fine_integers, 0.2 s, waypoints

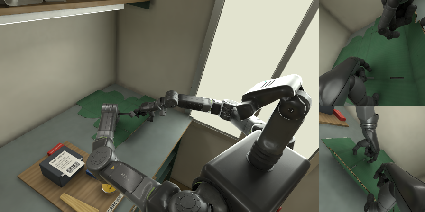R 606 -70 906, 16 7 -99, 75 65 17, 25, tips 14 20 105, 16 77 108, 7 44 74, -10 41 66, -22 39 60. L 671 64 863, 2 -1 -100, -82 57 -3, 40, tips 10 -11 119, 15 -88 122, 6 -44 75, -10 -40 66, -21 -39 60. Base. Camera -60 447 1621, 59 -56 -58, -60 -79 14
60615,-6981,90594,12608,27472,1992,2514,1438,2011,10520,1605,7660,10757,656,4391,7423,-959,4055,6594,-2154,3927,5975,67064,6374,86338,-14428,27771,-349,3973,1017,-1083,11915,1489,-8760,12229,618,-4352,7464,-984,-4029,6588,-2101,-3930,5956,0,0,0

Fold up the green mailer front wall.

64142,-5489,91330,12546,27345,2172,2254,1231,2214,10293,1568,7668,10756,657,4391,7432,-959,4055,6600,-2142,3927,5984,66774,6604,84782,-14455,27932,-37,4072,1080,-919,11987,1634,-8640,12314,618,-4354,7520,-993,-4048,6635,-2075,-3898,6025,7,0,2
